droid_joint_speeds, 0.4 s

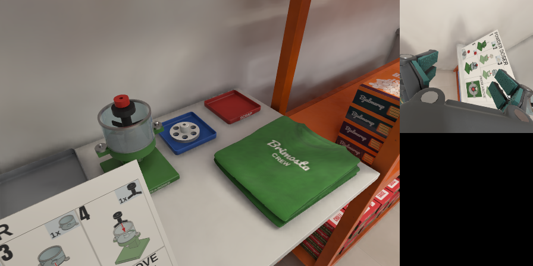R joints 141 35 83 121 122 40 6, 491 152 347, 27 73 -63, 96 -17 21, 112. Torso joints 397. Base. Camera 487 109 558, 71 -32 -63, -43 -90 -2

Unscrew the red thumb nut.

[0.02, 0.00, 0.00, 0.01, 0.00, 0.00, 0.01, 0.00, 0.000, 0.211, 0.000, 0.000]
